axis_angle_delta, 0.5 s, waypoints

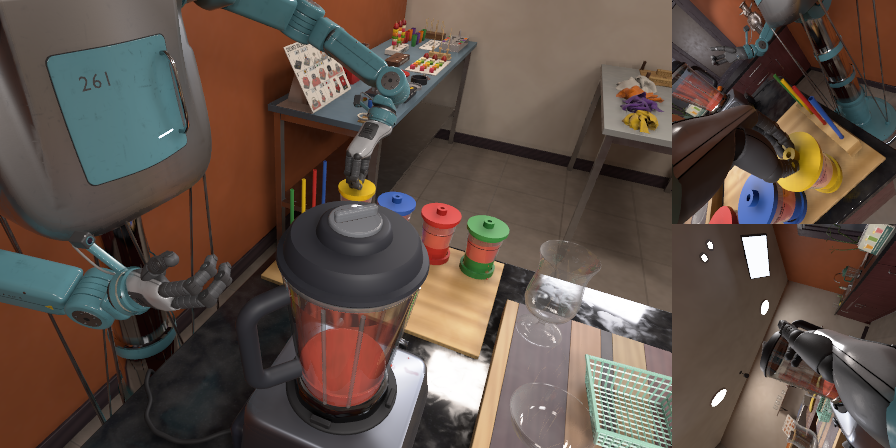R 382 -105 298, 46 73 51, 82 -57 8, 0, tips 65 95 80, 23 80 105, 5 84 111. L 327 397 147, 0 0 -100, 0 100 0, 13, tips 15 -32 124, 22 -61 126, 4 -59 125. Base. Camera 731 -441 651, -39 73 -56, 86 51 5

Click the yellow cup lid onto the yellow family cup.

right position: 0.0 0.0 0.0; thumb: -0.1 0.0 0.0; index: 0.0 0.0 0.0; middle: 0.0 0.1 0.0
left position: 0.0 0.0 -0.9; gripper: 0.0; thumb: 0.2 -1.7 -0.5; index: -0.2 1.4 -0.4; middle: 0.0 0.4 -0.2
base: 0.0 0.0 0.0
